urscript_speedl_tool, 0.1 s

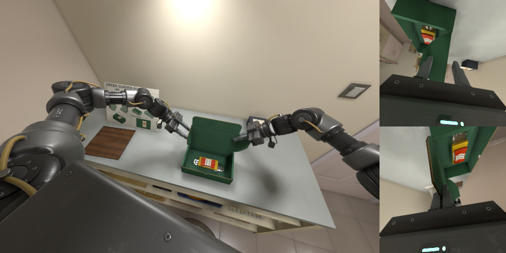R 234 515 389, -72 67 18, -27 -3 -96, 2. L -14 538 443, 71 67 -22, 27 2 96, 48. Base. Camera 1574, 0 74 67, 100 0 0

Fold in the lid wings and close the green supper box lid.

speedl(in_tool([0.000, 0.000, 0.000, 0.00, 0.00, 0.00]), a=5) # right
rq_move(255) # right
speedl(in_tool([-0.054, 0.045, 0.056, 0.00, 0.00, 0.00]), a=5) # left
rq_move(144) # left
set_base([0.000, 0.000, 0.00])
